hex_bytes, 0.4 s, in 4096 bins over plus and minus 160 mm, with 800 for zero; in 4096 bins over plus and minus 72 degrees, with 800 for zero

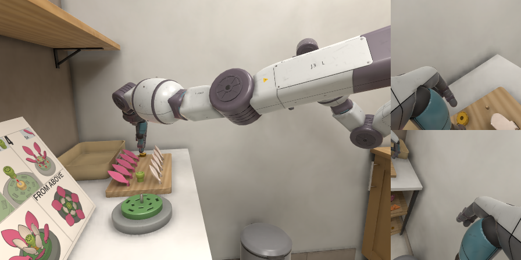R 353 129 1071, 1 100 0, -66 0 75, 119, tips 21 -14 152, 30 130 154, 6 130 155. L -236 284 997, 0 100 0, 9 0 -100, 24, tips 22 -27 153, 22 -89 154, 8 -55 93. Base. Camera 1151, -1 21 98, 100 2 0

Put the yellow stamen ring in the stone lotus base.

8008008008008008000008008008008008008008008008008037F7924800800800CAE800800800800800800800800800800800800
